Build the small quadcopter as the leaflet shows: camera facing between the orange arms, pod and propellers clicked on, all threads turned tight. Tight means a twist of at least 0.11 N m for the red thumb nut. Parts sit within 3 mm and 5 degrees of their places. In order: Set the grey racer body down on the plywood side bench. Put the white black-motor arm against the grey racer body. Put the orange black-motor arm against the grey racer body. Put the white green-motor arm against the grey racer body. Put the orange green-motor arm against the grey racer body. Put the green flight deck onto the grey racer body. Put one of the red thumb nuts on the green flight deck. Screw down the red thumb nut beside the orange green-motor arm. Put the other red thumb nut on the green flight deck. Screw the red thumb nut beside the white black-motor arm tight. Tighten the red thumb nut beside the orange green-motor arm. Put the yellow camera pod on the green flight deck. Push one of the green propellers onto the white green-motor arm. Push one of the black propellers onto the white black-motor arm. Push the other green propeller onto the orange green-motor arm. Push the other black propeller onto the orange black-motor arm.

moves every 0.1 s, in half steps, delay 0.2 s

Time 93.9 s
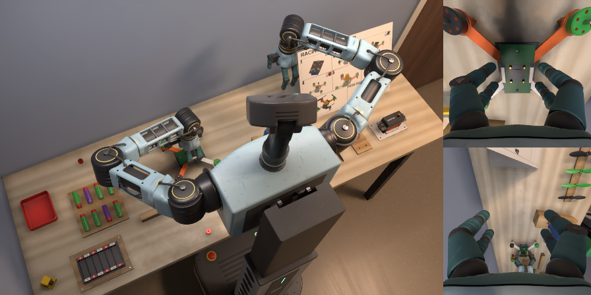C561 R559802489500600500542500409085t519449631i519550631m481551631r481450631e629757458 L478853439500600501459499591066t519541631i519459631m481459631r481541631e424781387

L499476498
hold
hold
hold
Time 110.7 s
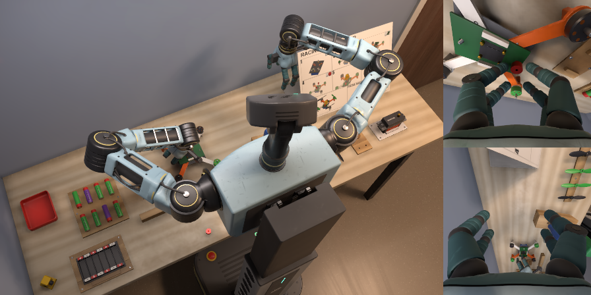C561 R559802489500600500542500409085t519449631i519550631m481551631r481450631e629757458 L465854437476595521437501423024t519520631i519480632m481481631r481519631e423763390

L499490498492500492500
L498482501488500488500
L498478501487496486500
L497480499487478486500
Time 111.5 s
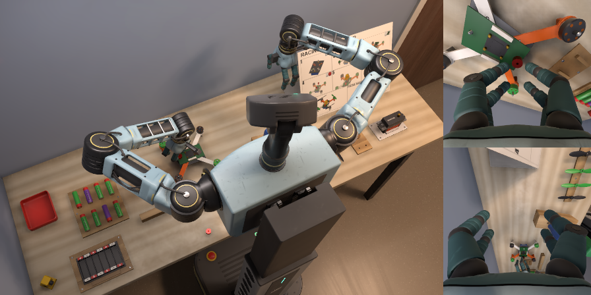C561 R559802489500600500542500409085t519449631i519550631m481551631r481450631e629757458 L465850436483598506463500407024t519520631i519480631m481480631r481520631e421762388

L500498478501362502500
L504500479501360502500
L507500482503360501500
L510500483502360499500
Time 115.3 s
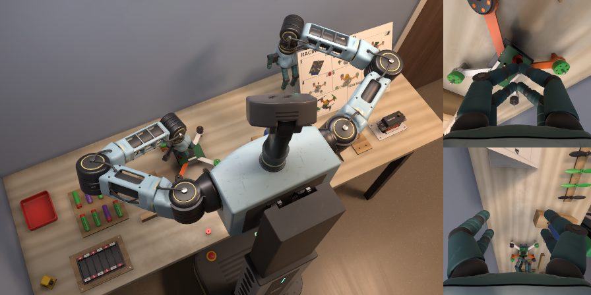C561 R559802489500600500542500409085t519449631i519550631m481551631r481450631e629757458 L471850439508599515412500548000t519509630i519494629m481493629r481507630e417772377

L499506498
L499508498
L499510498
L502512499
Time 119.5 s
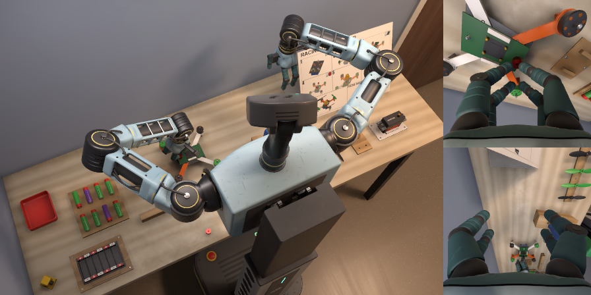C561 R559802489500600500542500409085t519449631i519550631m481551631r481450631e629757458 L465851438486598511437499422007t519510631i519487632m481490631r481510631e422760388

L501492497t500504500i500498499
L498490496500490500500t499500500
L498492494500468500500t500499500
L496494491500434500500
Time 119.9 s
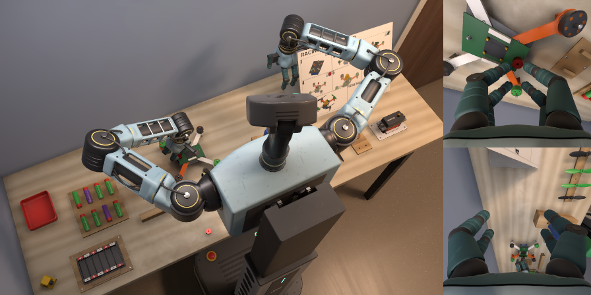C561 R559802489500600500542500409085t519449631i519550631m481551631r481450631e629757458 L465850438486598511438499422018t519518631i519484631m481484631r481516631e422759388

L494498485500400500500t500499500
L497500482502376499500
L498500479502364499500
L502500480501360502500e508516508
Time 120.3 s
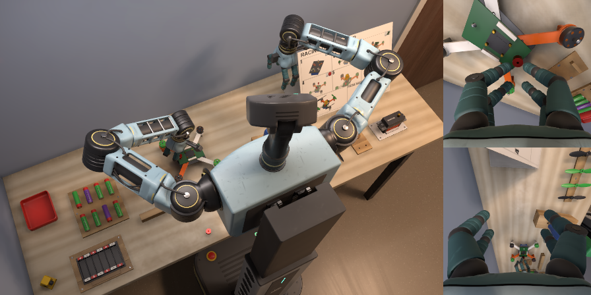C561 R559802489500600500542500409085t519449631i519550631m481551631r481450631e629757458 L464850436483598504472499404017t519516631i519484631m481484631r481516631e422761389

L507500480501360502500e503512507
L509500481501360502500e501512502
L513500484500360500500e495514493
L513500486500360500500e493514490
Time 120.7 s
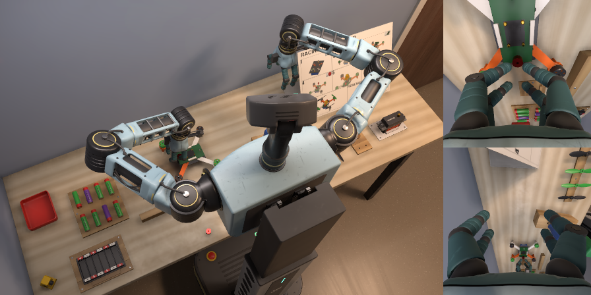C561 R559802489500600500542500409085t519449631i519550631m481551631r481450631e629757458 L465850432485598490559500419016t518516631i519484631m481484631r481516631e423764390

L518500490500360500500
L518498492500358500500
L519498498501358502500
L518500501501358502500
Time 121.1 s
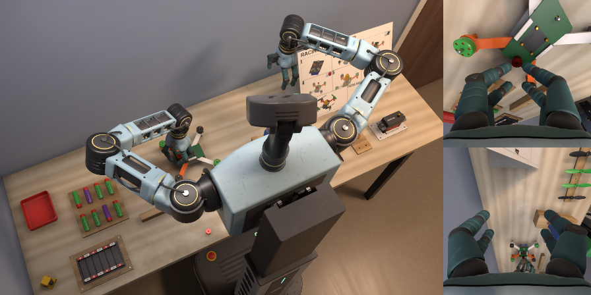C561 R559802489500600500542500409085t519449631i519550631m481551631r481450631e629757458 L468850431498598482599500487016t518516631i519484631m481484631r481516631e422766388

L518500506501360502500
L515500509502360499500e487506475
L513500510502360499500e486502473
L510498513502360499500e487498475
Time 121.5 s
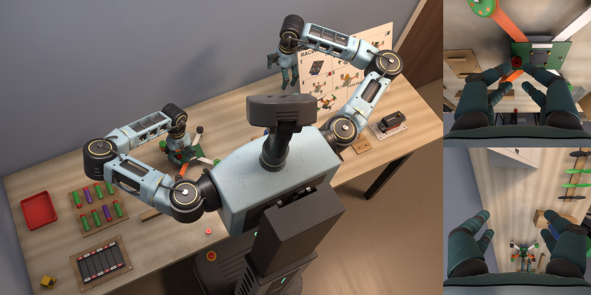C561 R559802489500600500542500409085t519449631i519550631m481551631r481450631e629757458 L471850431509598485583501555016t518516631i519484631m481484631r481516631e420768384

L506500515500360500500
L503500516500358500500
L501500517500358500500
L496498515500358500500
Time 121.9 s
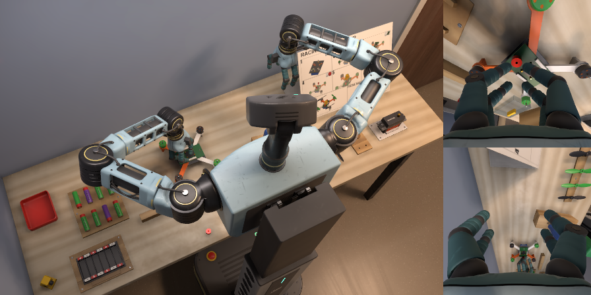C561 R559802489500600500542500409085t519449631i519550631m481551631r481450631e629757458 L473850434517599497517500599016t518516631i519484631m481484631r481516631e418769380

L493498514502360499500
L490498513502372499500
L491500508502392499500e498502496
L493500505500424500500
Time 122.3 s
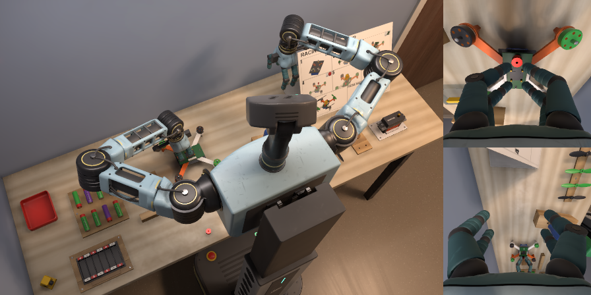C561 R559802489500600500542500409085t519449631i519550631m481551631r481450631e629757459 L472850438513599510440500580016t518516631i519484631m481484631r481516631e417770377

L496500502500458500500
hold
hold
hold
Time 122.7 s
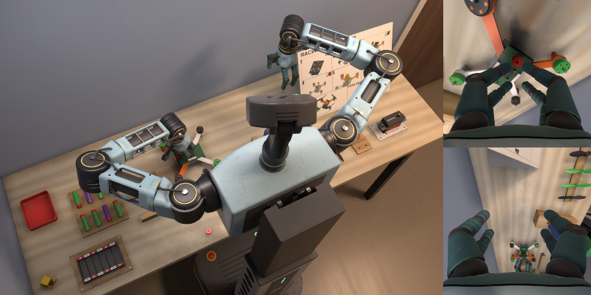C561 R559802489500600500542500409085t519449631i519550631m481551631r481450631e629757459 L471850439508599515412500548016t518516631i519484631m481484631r481516631e417770378

hold
Lt500495500i500504501m500505500r500495500
L499500498
Lt500495500m500505500r500495500
Lt500498499i500503499m500503499r500497499
Lt500492497i500513495m500513495r500487495
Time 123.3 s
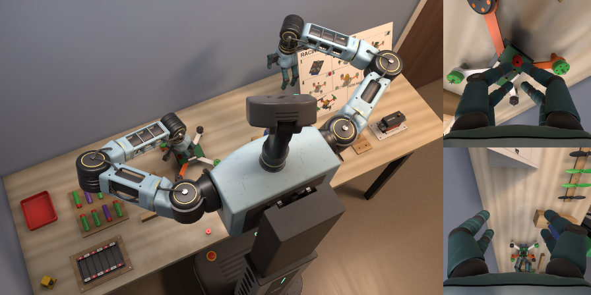C561 R559802489500600500542500409085t519449631i519550631m481551631r481450631e629757459 L471850439508599515412500548009t518511631i519487631m481488631r481512631e417770378

Lt500499500i500502500m500501500r500499500
L501502497t500501501
L501504497
L501506497
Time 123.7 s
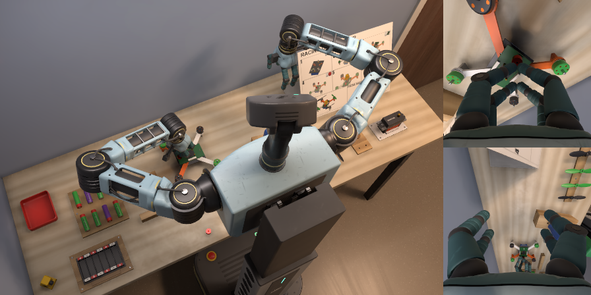C561 R559802489500600500542500409085t519449631i519550631m481551631r481450631e629757459 L471850439508599515412500548000t518508630i519492630m481493630r481507630e417770378

L499510498
L499512498
L499512498
L501514497500512500500
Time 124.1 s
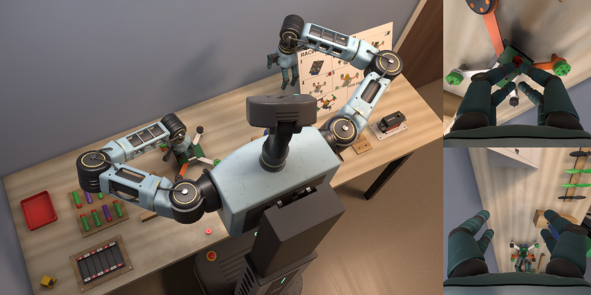C561 R559802489500600500542500409085t519449631i519550631m481551631r481450631e629757459 L471851439508599515412500548004t518510631i519490631m481490631r481510631e417771378

L505514496500534500500
L508514492500566500500
L508514488500600500500
L509514485499624498500
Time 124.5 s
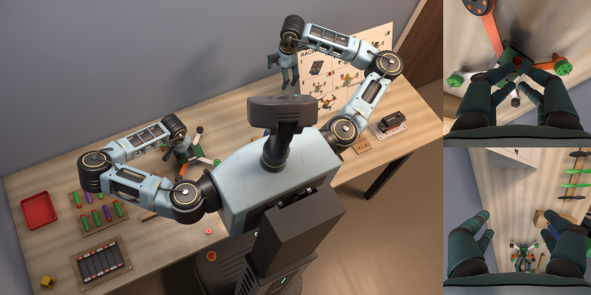C561 R559802489500600500542500409085t519449631i519550631m481551631r481450631e629757459 L471852439509599514418499557004t518510631i519490630m481490631r481510631e417771378

L507514482499636498500e506496515
L504514479499642498500e508496518
L500514478501642497500e509492520
L495512478500644496500t500501501i500499502
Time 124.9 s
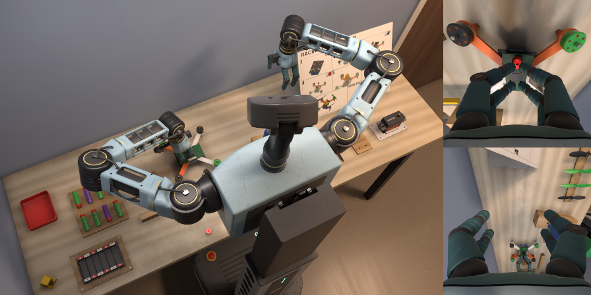C561 R559802489500600500542500409085t519449631i519550631m481551631r481450631e629757459 L473852436515599504472500596004t518510631i519490630m481490631r481510631e418769380

L491512480498642496500
L488512481498644496500
L485514485499642498500
L484514487499644498500t501502501
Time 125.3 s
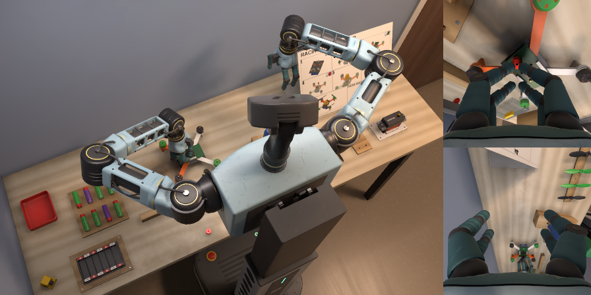C561 R559802489500600500542500409085t519449631i519550631m481551631r481450631e629757459 L472852432512599490560501580004t518510631i519489631m481490631r481510631e420768384

L481514491497642499500e513494525
L481514495497644497500e516494528
L478514500497644497500e515492526
L480514504497644499500t500502502e514494522
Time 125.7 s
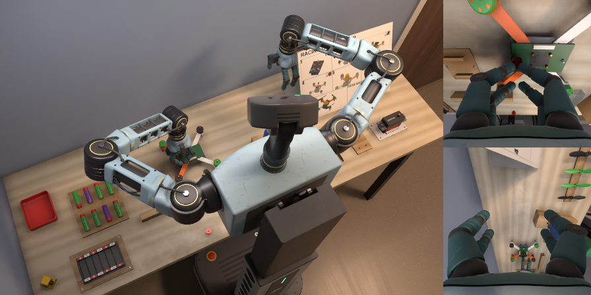C561 R559802488500600500542500409085t519449631i519550631m481551631r481450631e628757459 L469852430502599484598501521004t519510631i519490631m481490631r481510631e421767388

L482514508497642499500e513492521
L485514511497642499500i500499502
L487514514496642502500t501502501
L489514515496644502500
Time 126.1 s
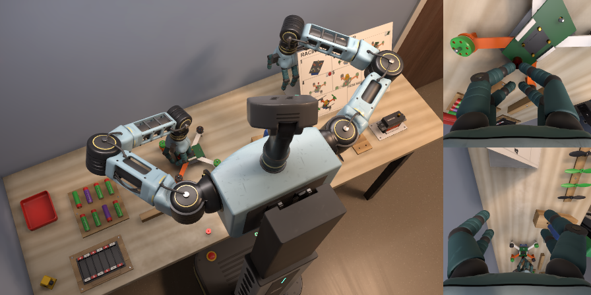C561 R559801488500600500542500409085t519449631i519550631m481551631r481450631e628757459 L466851432489599488576501435004t518510631i519490631m481490631r481510631e423764390

L494514516498644501500
L498514516498644501500
L503514516498642501500i500497502e500482500
L504514516499630503500t501501501
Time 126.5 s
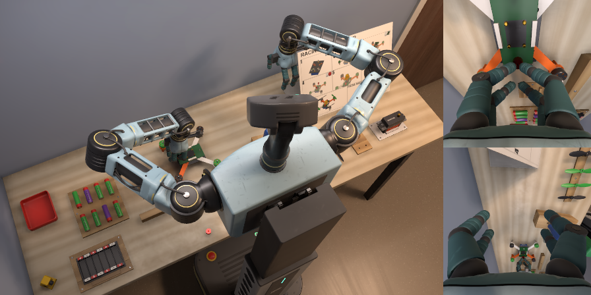C561 R559802489500600500542500409085t519449631i519550631m481551631r481450631e629757459 L464851435483599500504501400004t518511631i519491631m481490631r481510631e423762390

L505514513499608503500
L505512507499576503500i500496502
L503504501501542502500
L502502499501518502500
